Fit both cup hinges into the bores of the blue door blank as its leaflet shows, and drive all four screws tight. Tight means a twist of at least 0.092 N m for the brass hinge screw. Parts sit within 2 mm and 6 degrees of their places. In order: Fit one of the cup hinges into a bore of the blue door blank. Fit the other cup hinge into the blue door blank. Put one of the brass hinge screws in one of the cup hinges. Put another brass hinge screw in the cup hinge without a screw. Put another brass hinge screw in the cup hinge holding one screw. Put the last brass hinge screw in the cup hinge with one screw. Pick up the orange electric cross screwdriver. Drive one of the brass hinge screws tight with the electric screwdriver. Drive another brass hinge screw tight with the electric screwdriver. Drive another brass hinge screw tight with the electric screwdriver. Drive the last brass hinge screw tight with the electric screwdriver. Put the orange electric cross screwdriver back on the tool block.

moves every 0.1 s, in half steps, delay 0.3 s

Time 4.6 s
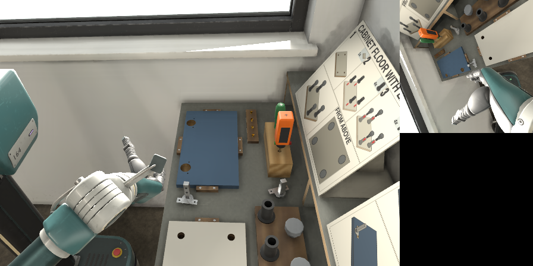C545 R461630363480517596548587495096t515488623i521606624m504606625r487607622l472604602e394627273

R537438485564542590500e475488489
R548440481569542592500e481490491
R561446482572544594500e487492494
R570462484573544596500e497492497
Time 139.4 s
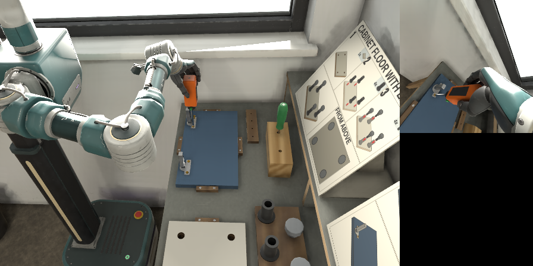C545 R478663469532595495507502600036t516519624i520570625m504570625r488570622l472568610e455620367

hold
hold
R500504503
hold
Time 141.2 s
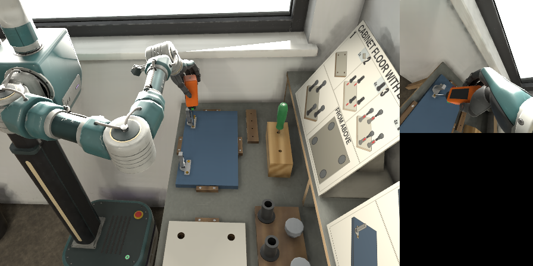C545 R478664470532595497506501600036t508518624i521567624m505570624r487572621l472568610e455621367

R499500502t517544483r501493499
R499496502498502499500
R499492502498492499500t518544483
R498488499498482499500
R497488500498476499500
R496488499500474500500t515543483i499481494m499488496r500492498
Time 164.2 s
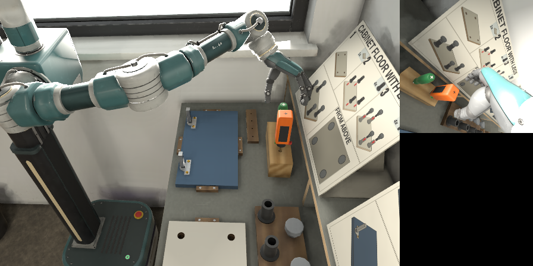C545 R548641426498593464599498489080t515499624i521594626m504594625r487595622l472596607e459602394

R427500508
R444500507
R461500506
R479502503
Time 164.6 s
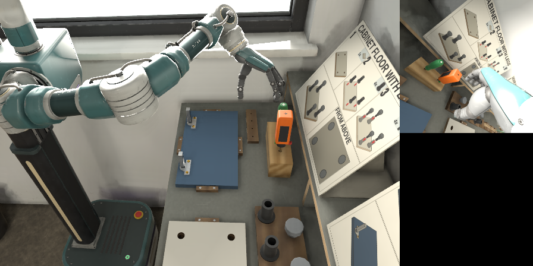C545 R529639427499593464599497489080t515499624i521594626m504594625r487595622l472596607e456598380

hold
hold
R497500503
hold
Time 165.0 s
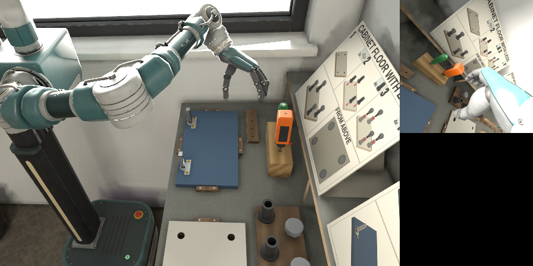C545 R521639427498593464599498489080t515499624i521594626m504594625r487595622l472596607e455597376

hold
hold
R499500504
hold
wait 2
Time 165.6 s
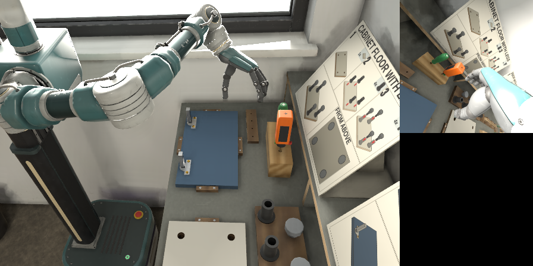C545 R521639427497593464599498489080t515499624i521594626m504594625r487595622l472596607e455597376

hold
hold
hold
hold
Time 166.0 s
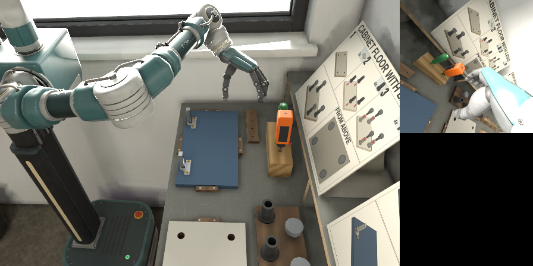C545 R521639428497593464599498489080t515499624i521594626m504594625r487595622l472596607e455597376

hold
hold
hold
hold
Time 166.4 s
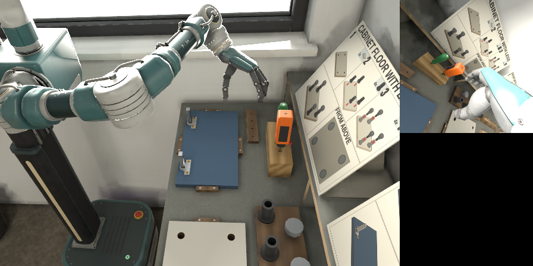C545 R521639427497593464599498489080t515499624i521594626m504594625r487595622l472596607e455597376

done
